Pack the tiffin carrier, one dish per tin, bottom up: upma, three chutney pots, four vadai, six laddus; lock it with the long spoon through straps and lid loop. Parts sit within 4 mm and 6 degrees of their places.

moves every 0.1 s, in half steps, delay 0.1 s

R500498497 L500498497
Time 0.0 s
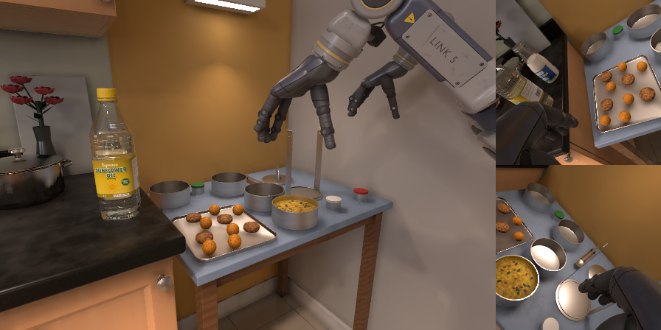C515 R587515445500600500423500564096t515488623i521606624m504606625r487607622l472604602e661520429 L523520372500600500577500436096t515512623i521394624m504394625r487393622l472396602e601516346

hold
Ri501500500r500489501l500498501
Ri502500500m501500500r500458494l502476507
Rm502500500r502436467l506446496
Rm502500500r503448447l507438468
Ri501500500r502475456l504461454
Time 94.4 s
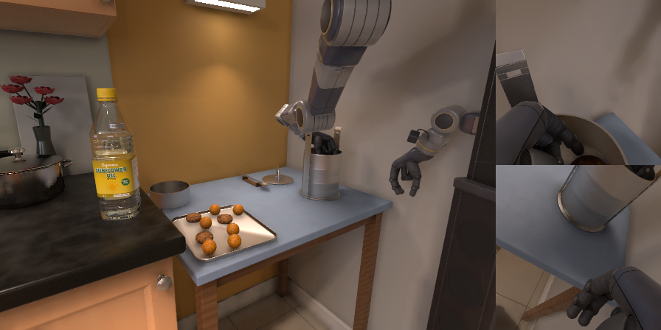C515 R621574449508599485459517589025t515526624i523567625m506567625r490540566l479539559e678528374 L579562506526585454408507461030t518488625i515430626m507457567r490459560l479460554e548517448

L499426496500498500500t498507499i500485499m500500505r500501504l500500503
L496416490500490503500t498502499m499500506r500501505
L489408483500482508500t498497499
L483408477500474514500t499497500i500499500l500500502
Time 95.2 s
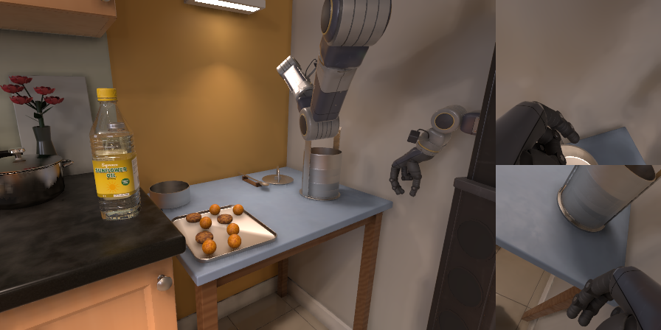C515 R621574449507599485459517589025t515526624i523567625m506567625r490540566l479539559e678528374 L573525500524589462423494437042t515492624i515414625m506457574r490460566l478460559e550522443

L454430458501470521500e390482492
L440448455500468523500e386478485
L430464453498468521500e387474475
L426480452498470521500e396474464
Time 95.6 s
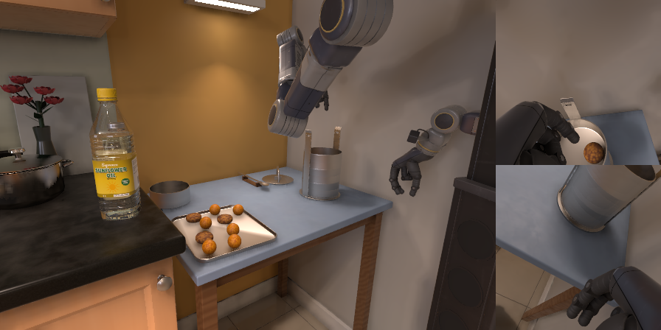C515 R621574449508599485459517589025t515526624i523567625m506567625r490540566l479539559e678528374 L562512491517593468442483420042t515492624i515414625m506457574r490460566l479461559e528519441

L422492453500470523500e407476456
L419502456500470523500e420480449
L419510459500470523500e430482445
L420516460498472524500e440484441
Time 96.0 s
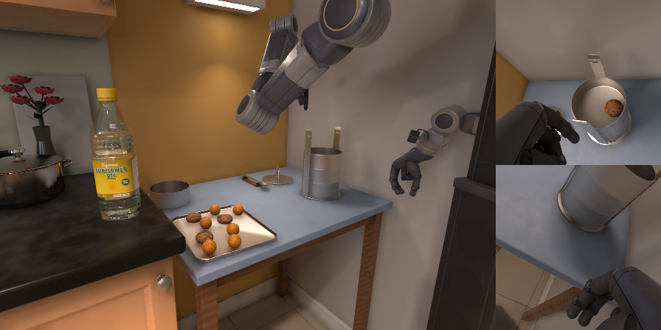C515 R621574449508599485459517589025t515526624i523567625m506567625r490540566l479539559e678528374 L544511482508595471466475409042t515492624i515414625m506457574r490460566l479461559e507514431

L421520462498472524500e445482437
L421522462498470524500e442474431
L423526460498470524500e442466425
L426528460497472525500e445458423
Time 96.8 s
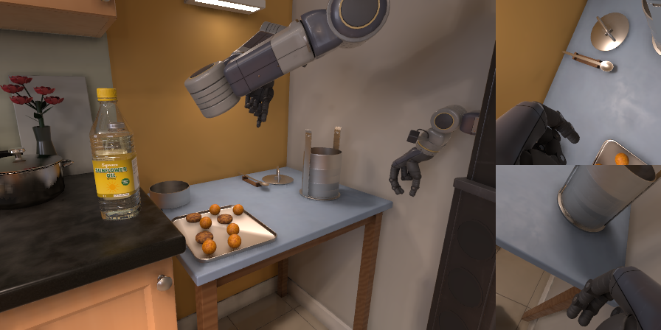C515 R620574449508599485459517590025t515526624i523567625m506567625r490540566l479539559e678528374 L509523465486593466519469407042t515492624i515414625m506457574r490460566l479461559e483500400

L437544455495470524500e491480447
L441548454495470524500e502504453
L446550452495470524500e506512458
L450552451495472524500e509512463
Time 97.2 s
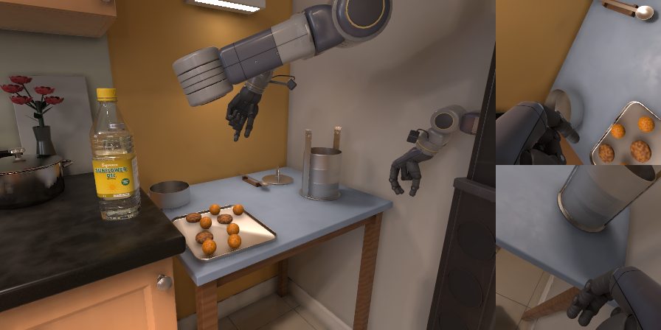C515 R620574449508599485459517589025t515526624i523567625m506567625r490540566l479539559e678528374 L495534455478588459545471415042t515492624i515414625m506457574r490460566l479461559e480494387

L454556450495472524500e511514468
L460560450495470524500e512516475
L463562450494468523500
L467564448494468523500
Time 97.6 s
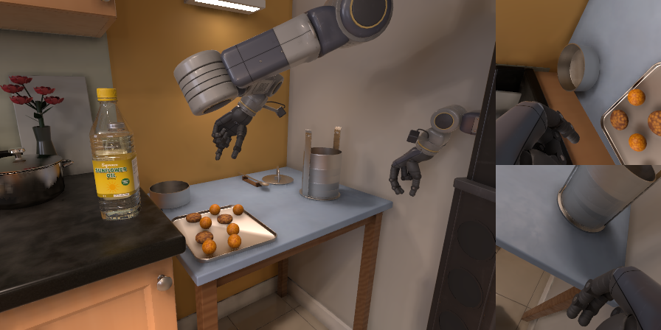C515 R620574449508599485459517590025t515526624i523567625m506567625r490540566l479539559e678528374 L484547444474582450567478429042t515492624i515414625m506457574r490460566l479461559e483497380

L471568450495470521500
L474568450495470521500
L474570453495468521500
L474572456495468521500e517532509
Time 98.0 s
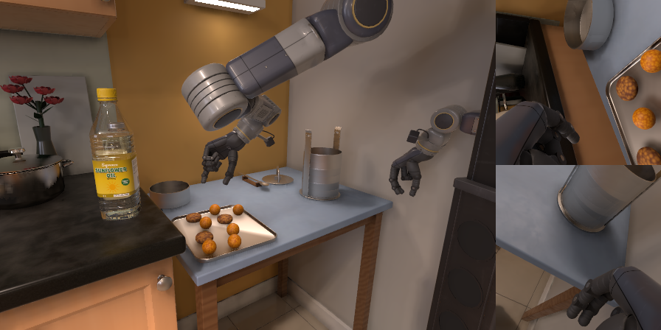C515 R620574449508599485459517590025t515526624i523567625m506567625r490540566l479539559e678528374 L477562432474576440585488448042t515492624i515414625m506457574r490460566l479461559e487503377

L477574459494468520500
L479576464494470520500
L485574470497472520500
L490560481498476516500
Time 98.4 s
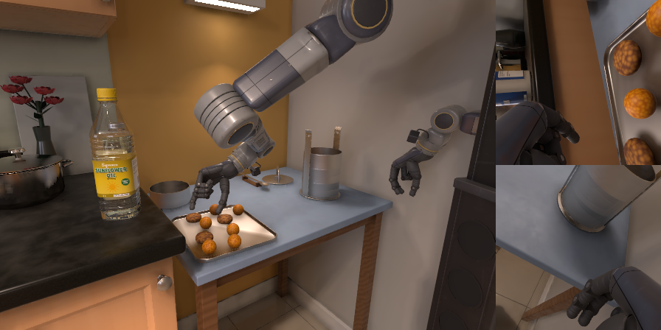C515 R620574449508599485459517590025t515526624i523567625m506567625r490540566l479539559e678528374 L472578424478570432595500470042t515492624i515414625m506457574r490460566l479461559e491511379

L497544491498484510500e527534519
L501522496500492506500
hold
L501498499
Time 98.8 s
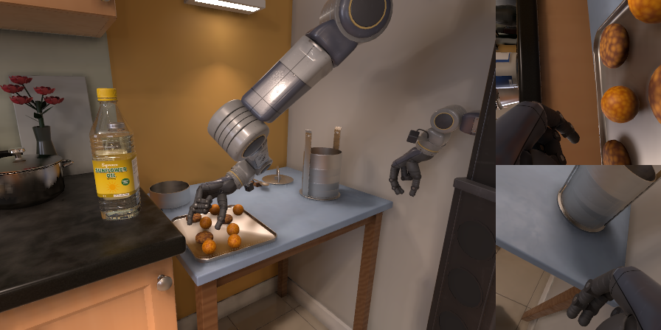C515 R620574449508599485459517589025t515526624i523567625m506567625r490540566l479539559e678528374 L471586422481568429598507481042t515492624i515414625m506457574r490460566l479461559e497519383

hold
L501502499t500496500i500504500
L501522499t500495500i500505500
L501544499i500505500
L503546497t500496500i500505500
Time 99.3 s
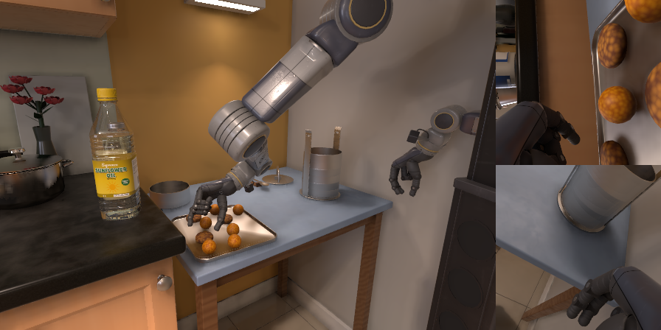C515 R620574449508599485459517590025t515526624i523567625m506567625r490540566l479539559e678528374 L471588422481568429598507480038t515490624i515417625m506457574r490460566l479461559e497519384

L503534497t500496500i500505500
L503516500i500505500
Lt500496500i500505500
L501500499t501496500i500505500
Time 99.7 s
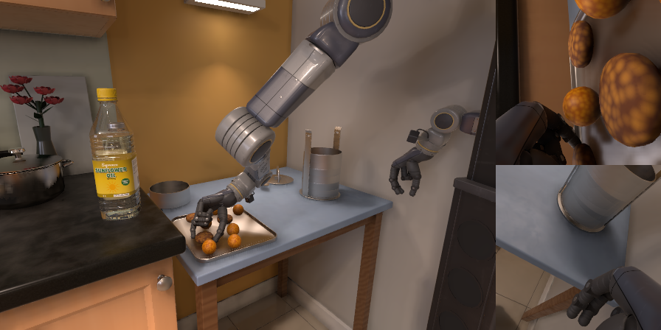C515 R620574449508599485459517590025t515526624i523567625m506567625r490540566l479539559e678528374 L471596422481568429598507480031t514485624i515423625m506457574r490460566l479461559e500522386

Lt501500500i500501500
Lt501496500i500504500r500500499
Lt502494500i501505499m500500497r500500497l500500498
Li501507499
Lt502493499m500500497r500500497l501500497
Lm500500497r500500497
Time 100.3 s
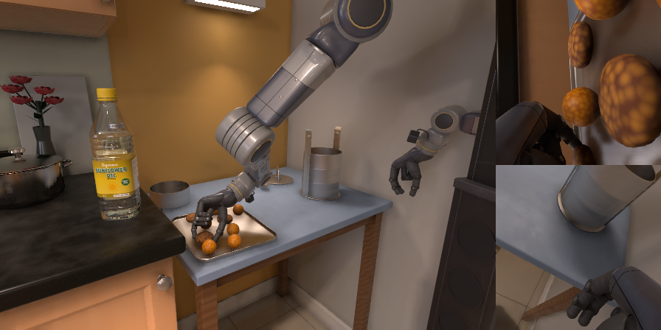C515 R620574449508599485459517590025t515526624i523567625m506567625r490540566l479539559e678528374 L471596422481568429598507480028t514484624i515426625m506457572r490460564l479461558e500522386

Lm500500497l501499498
L500498497m500500497r500499498l500499498
L500486497
L501470501501504501500
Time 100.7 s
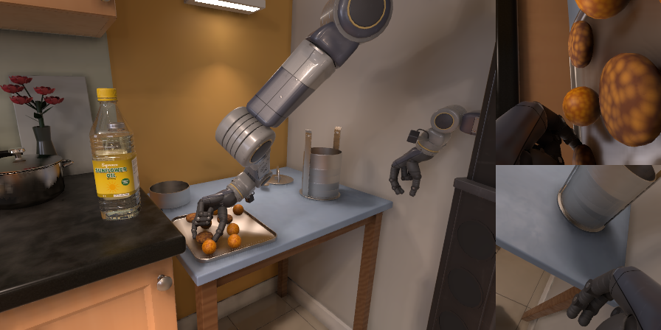C515 R620574449508599485459517590025t515526624i523567625m506567625r490540566l479539559e678528374 L471596422481568429598507480026t515483624i515426625m506457568r490460561l479460555e500522386

L507452510501514499500t500495500m500499499r500499498l500500499
L512440521500522497500
L519432543499530499500e470468504
L524432560499536499500e470468521
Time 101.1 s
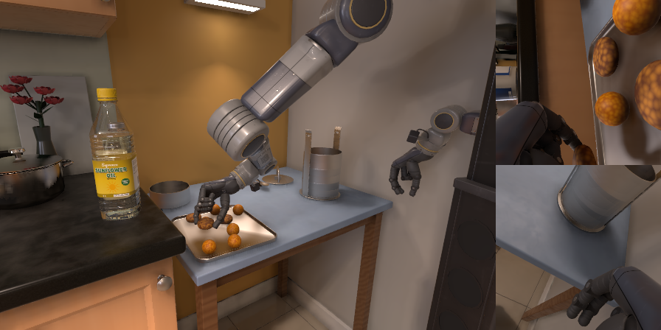C515 R620574449508599485459517590025t515526624i523567625m506567625r490540566l479539559e678528374 L473585425473569432595506469026t515483624i515427625m506456566r490459559l478460554e497518382

L528436570499538499500t500494499i500506499e474472531
L530442574499536499500e477476536
L531446576499536499500
L533450577499538499500
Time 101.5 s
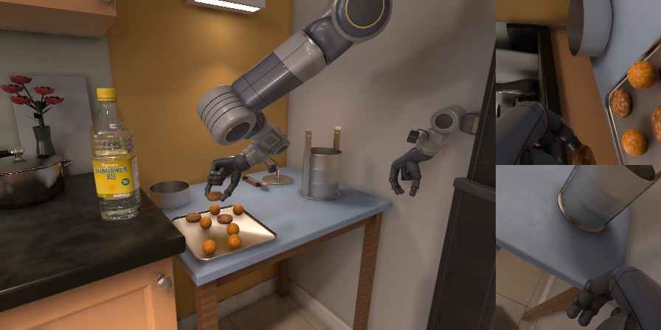C515 R620574449508599485459517590025t515526624i523567625m506567625r490540566l479539559e678528374 L478571442456568442582504443026t515482624i515427625m506456566r490459559l478460554e491512388

L534450576500538500500
L537450573500538500500
L543448567499536499500
L547448563499536499500e488472542
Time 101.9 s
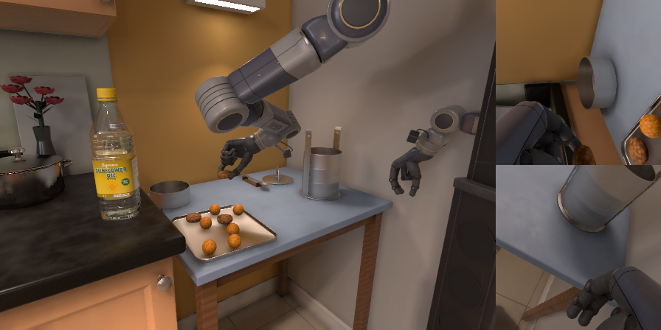C515 R620574449508599485459517589025t515526624i523567625m506567625r490540566l479539559e678528374 L485561459442568456563503422025t515482624i515427625m506456566r490459559l478460554e488507398

L553446558501538499500e489470541
L557444553501538499500e492472538
L561444546500538500500t499496500i501504500e495474538
L563444542500538500500m500500501r500500501e496474537
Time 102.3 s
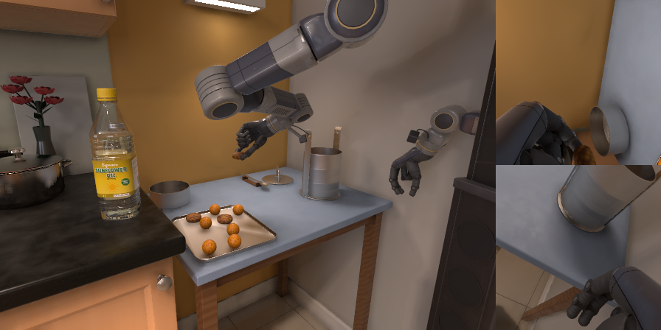C515 R620574449508599485459517590025t515526624i523567625m506567625r490540566l479539559e678528374 L496549473432569474538502408025t515482624i515428625m506456566r490459559l478460554e485501407

L566444537500536500500l500500501e498474535
L567444532500536500500e501474535
L570444527500538500500e499474534
L572446523500538500500e501476533
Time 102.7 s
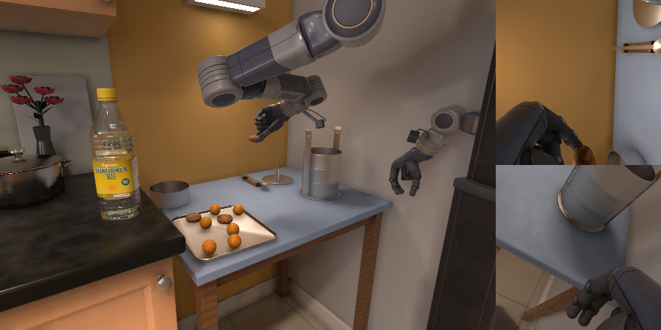C515 R620574449508599485459517589025t515526624i523567625m506567625r490540566l479539559e678528374 L511537482428569494510502401025t514482624i516428626m506456567r490459560l478460555e485496415

L572446520500538500500e505474534
L572448520500536500500e506476535
L575452523501536499500e509478536
L576456524501538499500e511478534
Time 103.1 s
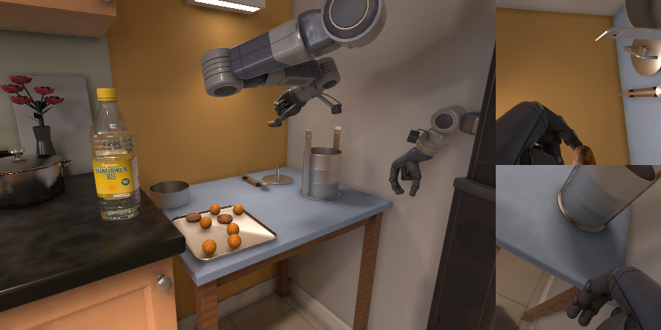C515 R621574449508599485459517590025t515526624i523567625m506567625r490540566l479539559e678528374 L527525487429569514482502402025t514482624i516428626m506456567r490459560l478460555e486490423

L574462528503538500500e514480534
L574468531503538500500e515484533
L573478538501538499500e515484530
L571490542501536499500e514486529
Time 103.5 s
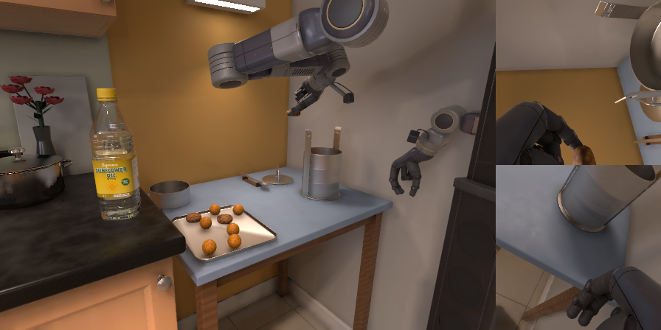C515 R621574449508599485459517590025t515526624i523567625m506567625r490540566l479539559e678528374 L543518495436568535455503411025t514482624i516428626m506456567r490459560l478460555e489486431

L566506548501536499500
L560524551501538499500
L550540552501538499500
L541552552501536499500t500494499i500507499l501500500
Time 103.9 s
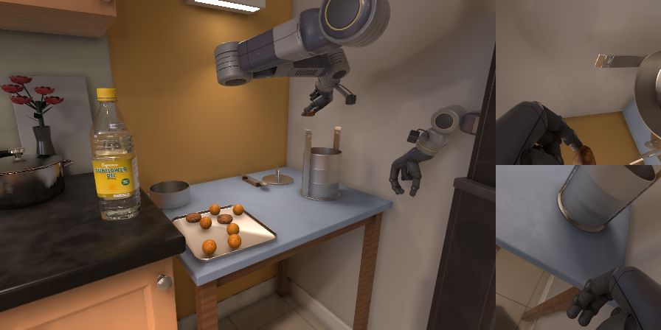C515 R621574449508599485459517590025t515526624i523567625m506567625r490540566l479539559e678528374 L558520507449568552432504427025t514482624i516428626m506456567r490459560l478460555e492484436

L536568549503526497500
L535582544503516497500t501493499r500500499l501500499e527544510
L529592536503508497500m500500499e531550509
L521596524501504499500
